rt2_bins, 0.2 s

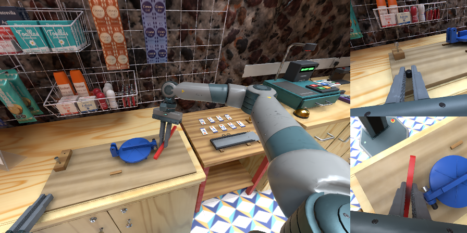R 575 -213 94, -24 29 -93, 78 63 0, 13. L 585 272 27, 89 -44 -14, -44 -90 0, 15. Base. Camera 132 -41 584, 72 -38 -57, -47 -88 0

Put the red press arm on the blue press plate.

0 146 157 135 129 131 78 255 128 128 128 128 128 128 255 128 128 128
